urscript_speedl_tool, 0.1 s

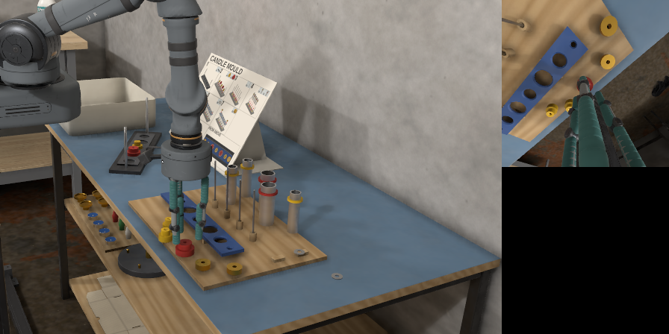R -108 633 1214, 0 100 0, 46 0 -89, 43. Base. Camera 693, 2 37 93, 100 -5 0

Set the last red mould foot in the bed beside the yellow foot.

speedl(in_tool([0.001, 0.000, 0.050, 0.00, 0.00, 0.00]), a=5)
rq_move(170)
set_base([0.000, 0.000, 0.00])
